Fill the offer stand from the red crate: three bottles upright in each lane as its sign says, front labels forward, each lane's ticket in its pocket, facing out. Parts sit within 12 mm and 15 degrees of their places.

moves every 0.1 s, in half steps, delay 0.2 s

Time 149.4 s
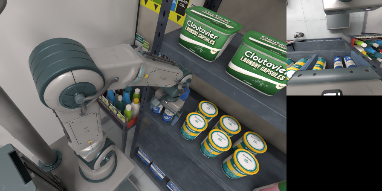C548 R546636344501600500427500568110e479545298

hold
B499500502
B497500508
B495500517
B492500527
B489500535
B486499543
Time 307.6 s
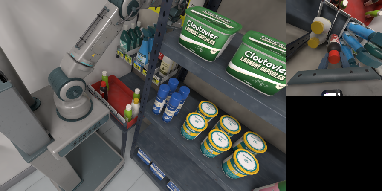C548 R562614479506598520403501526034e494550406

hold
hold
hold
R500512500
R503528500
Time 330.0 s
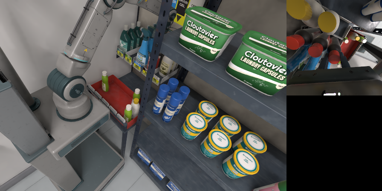C548 R543628460491600503474501403039e481543408

hold
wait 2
R500486500
R500470500
R500450500
R497442497500500500504
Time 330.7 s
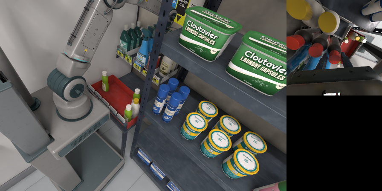C548 R543627460491600503474501403045e481543408

R486448492
R473466485500502500500
R457488479500504500500
R447504475500506500500
R435522475500506500500e454472476
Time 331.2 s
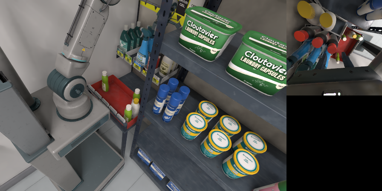C548 R539616458492600503473501404049e478539404

R427534481500506500500
R419550490500506500500
R414560496500506500500
R411572502500506500500
R410578512500508500500
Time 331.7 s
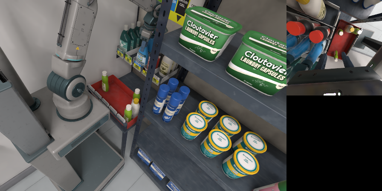C548 R522624453492600504468502405049e467532397

R407586520499510501500
R406592524499512501500
R408596529500514500500
R409596533500516500500
R412598536500518500500
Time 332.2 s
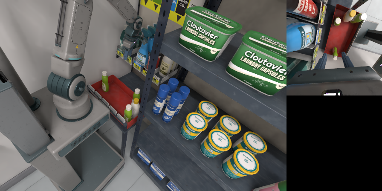C548 R498645458492600505460501408049e461532400

R414598537500522500500e476538570
R416598537500524500500e473544573
R421594538500524500500e473548573
R428590536500524500500e475550567
R435584535503524500500e474552563
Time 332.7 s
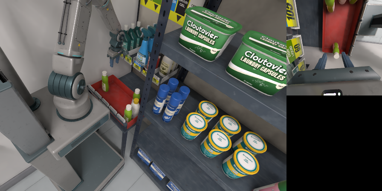C548 R474673468493600506443501418049e455543420

R440576532503522500500e474550555
R449566529500518500500
R460556523500516500500
R469544518500512500500
R483528509501508501500
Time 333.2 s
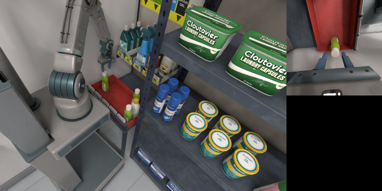C548 R461690475494600508430501429049e449553432

R493516504
hold
hold
hold
hold
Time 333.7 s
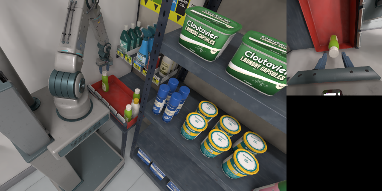C548 R458696477494599509426501432049e448559436

hold
R501510501
R501522501
R501532501
R500534500
R500526500
R500518500
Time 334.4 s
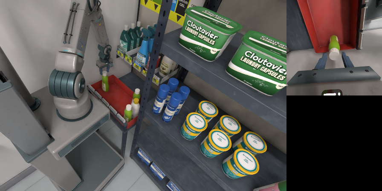C548 R458700478494599509426501432049e449561438

R500508500
R500504500
hold
R500500500500500500460
R500500500500500500460
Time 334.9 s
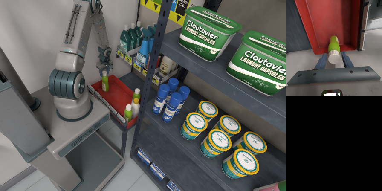C548 R458703478494599509427501432049e451564440

R500500500500500500465
hold
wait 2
R500486500
R500470500
R500444500
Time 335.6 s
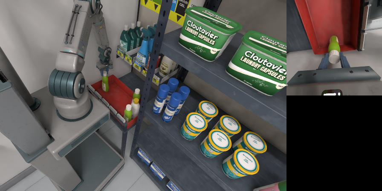C548 R458703478494599508427501432034e451564440

R501420499
R500394500501500499500
R500378500e457426435
R497368500e458426425
R501364499500500500500e468430420
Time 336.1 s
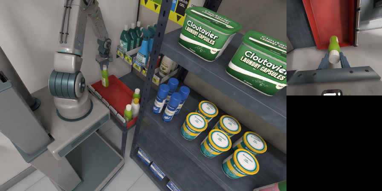C548 R458685478494599509427502432034e446554432

R513360498
R525360499
R540364499
R552370500500498500500
R564376502
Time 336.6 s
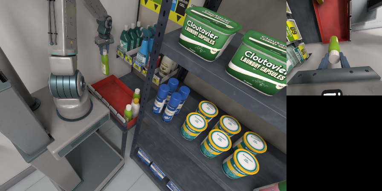C548 R461651477494600508426501432034e440536413

R574382506
R584390513503498500500e519492482
R593400521
R599416532
R606434542500498500500
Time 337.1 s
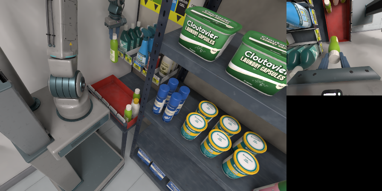C548 R479622478494600508428501431034e445530401

R612454553
R613470564501498499500
R606486574
R596498579501498499500
R585506579
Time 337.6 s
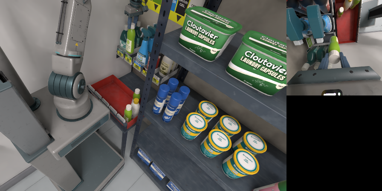C548 R506608490494600507429501430034e456538414

R573512574503498500500
R556516558
R540518540
R521510522
hold
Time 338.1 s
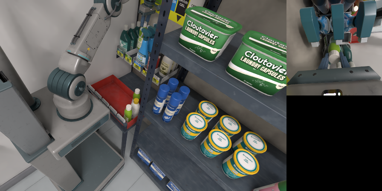C548 R525612508494600507429501429034e477565433

hold
hold
hold
hold
R503512500
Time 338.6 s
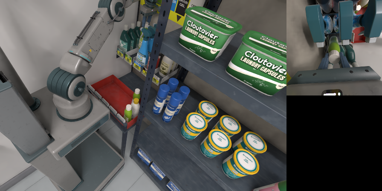C548 R526613509494600508429501429034e479567434

R504528501
R506544503
R504546504
R506542503e495514512
R506534503e498514511
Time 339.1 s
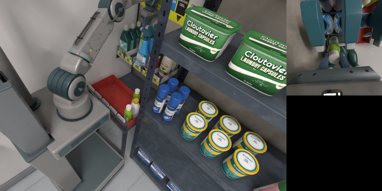C548 R527619510494600508430502429034e479568434

R504524504
R503514503
hold
R500502497500500500510
hold
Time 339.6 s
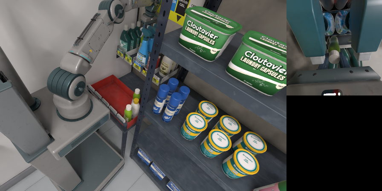C548 R528626511494600508430502429034e479571436

hold
hold
R500500500
hold
hold
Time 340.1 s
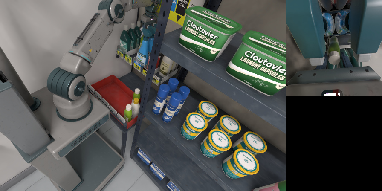C548 R528627511494600508430501429044e478570436

hold
R500500500
hold
hold
R500486500
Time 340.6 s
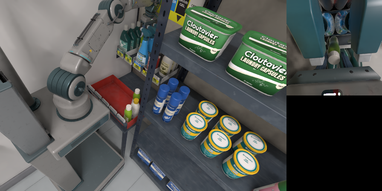C548 R528627511494600508430501429044e478570436

R500470500
R500450500
R499440499500502500505
R486444492500508500500
R470458485499518499500
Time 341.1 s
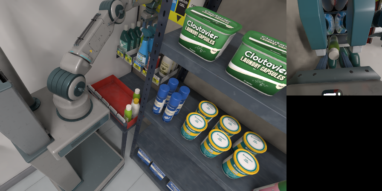C548 R528620511494600508429502429044e479571436

R451470476499528499500
R441484469497536497500
R434498463496544499500
R431512457496550499500
R432524450496556499500e418440465
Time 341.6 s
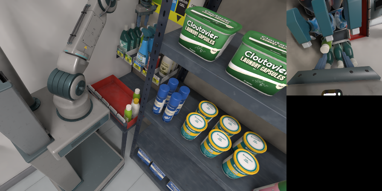C548 R518612506497600508416502446049e470558431

R436534446496562499500e421450465
R441548440496566499500e430460467
R451560435497568500500e439468468
R465570429497570500500
R476578426497572500500
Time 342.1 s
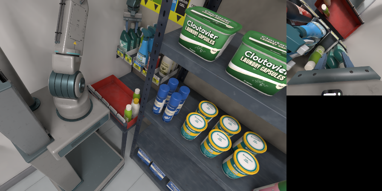C548 R502620493501600506400502495049e450544422

R492588424496572502500
R507594422496572502500
R521598419496570502500
R530602418499570501500e504522528
R540604419499566501500
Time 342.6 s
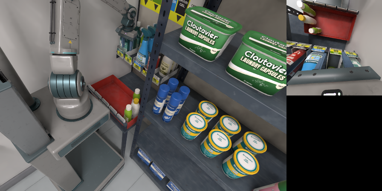C548 R499642474503600503416501555049e442541419

R544606421499562501500
R548604425499556501500
R550600426499552501500
R550594432499546501500e564550537
R549590436500542503500e569552532
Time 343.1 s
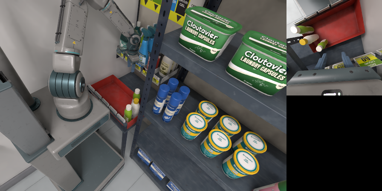C548 R509668454502600501457500590049e448548427

R546582445501534501500
R542574452501528501500
R535560462500522500500
R526548472500518500500
R515530484
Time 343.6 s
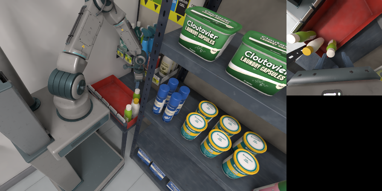C548 R521690440500600500488500599049e465561434

R505516494
R500506500500500500500
R499502501
hold
hold
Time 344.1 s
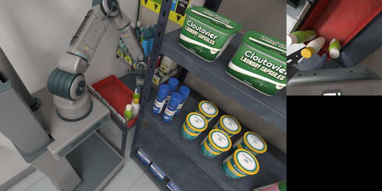C548 R524696437501600500494500600049e472566436

hold
R500510500
R500522500
R500532500
R500534500
R500528500
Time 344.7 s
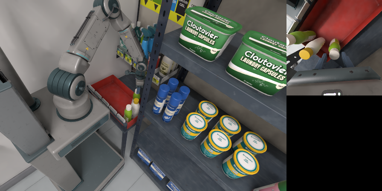C548 R524698437500600500494500600049e473567436

R500520500
hold
R500504500
hold
R500500500500500500460
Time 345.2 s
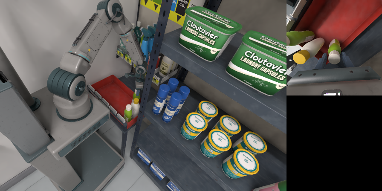C548 R524704437500600500494500600049e476571437

R500500500500500500460
R500500500500500500460
R500500500500500500490
R500500500500500500490e496502504
R500500500500500500490e496502504
Re499502501
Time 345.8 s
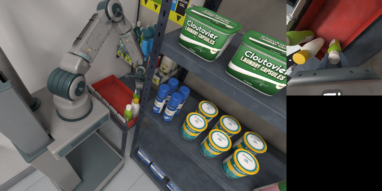C548 R524704437500600500494500600035e476571438

hold
hold
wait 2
R501486499
R501470499
R500442500
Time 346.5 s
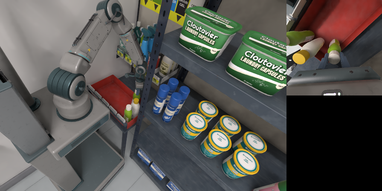C548 R524704437500600500494500600035e476571438

R500420500
R500396500e448438476
R500380500e441432469
R500368500e436428460
R499362501501496499500e439428451
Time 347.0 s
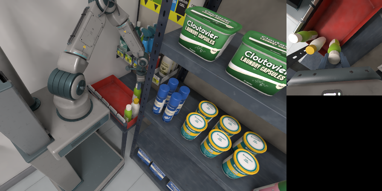C548 R524686437500600500494500600035e469562434

R492364509501480499500e443430444
R482370516500462500500e448432435
R473378526500440500500e455438431
R467384535500424500500
R461390545501408499500
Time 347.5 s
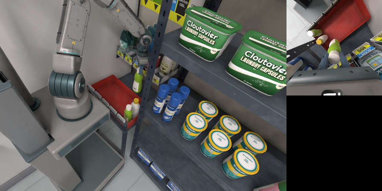C548 R521653439500600499477501597035e454544422

R458398551500400500500
R457406558500396500500
R458414562501394501500
R460422566501392501500e496488475
R463430569500392500500
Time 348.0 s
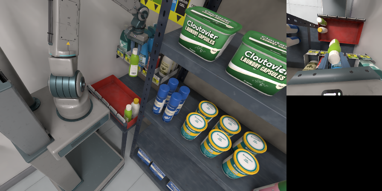C548 R510625453501600499408501540035e447531402

R469442575500392500500
R476452579501392501500
R486464580501392501500
R494474582501392501500
R504484581500394500500e523532552
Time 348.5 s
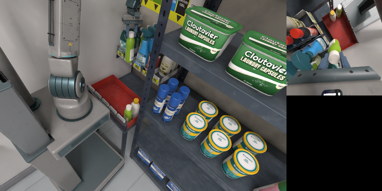C548 R503611471501600500414501449035e449532404

R515492577500398500500e529536554
R526498571501404499500e536540553
R536502564503412500500e546542548
R544506555501428501500
R546510548501446501500
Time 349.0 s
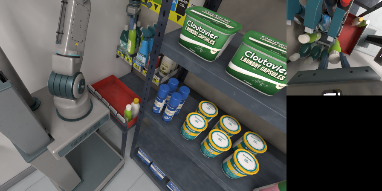C548 R506609489502600500476501403035e455539415

R542516540500468500500
R535518533
R520512519
R507504507
hold
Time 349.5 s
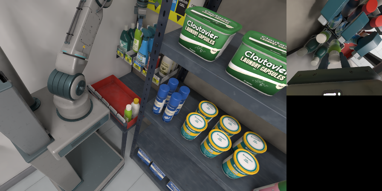C548 R516613499501600500509500400035e466551426

hold
hold
R500498500
hold
hold
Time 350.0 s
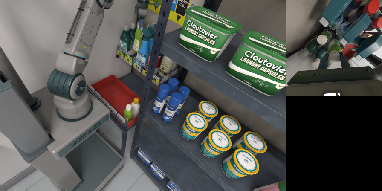C548 R516613500501600500509500400035e467552426

R503512503
R507528504
R507544504
R507546504
R504542504
R504534504
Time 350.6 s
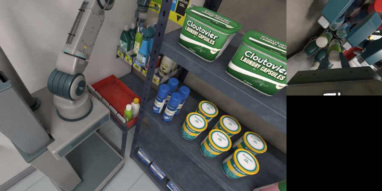C548 R518620501501600500509500400035e468554428

R503524503
R503514503
hold
R500504500500500500510
hold
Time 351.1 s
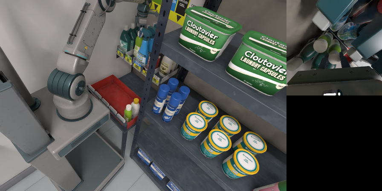C548 R519627502501600500509500400035e469556430

hold
hold
hold
hold
hold
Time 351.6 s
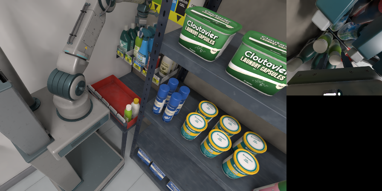C548 R519627502501600500509500400045e469556430

hold
hold
hold
R500486500
R500470500
R500450500
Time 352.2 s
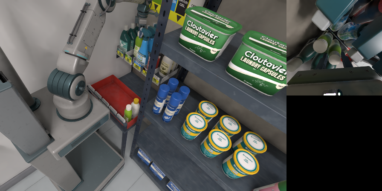C548 R519627502501600500509500400045e469556430

R499440499501502499504
R490448493501508496500e480480489
R477464487500516494500e464472486
R465486476500524492500
R463500463500530489500
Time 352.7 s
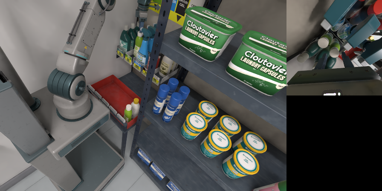C548 R518616501502600501506501400049e468554428

R463518446498536487500
R464530436497542486500
R466544425495546485500
R469552416494550483500
R474562407492554485500e446480479
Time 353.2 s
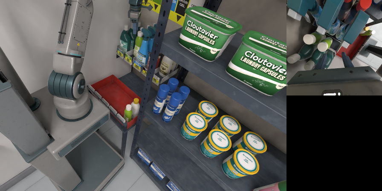C548 R509618491512599498479501402049e455543420

R480570402491558486500
R485576396491562489500
R491580393491564489500
R498582388490566490500
R500586388490564493500
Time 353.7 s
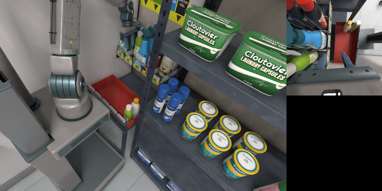C548 R503634468520597485436501423049e443538415

R505588389490564496500e500528535
R508588389490562496500
R509588391490558496500
R510588392490554499500
R512586396492550500500
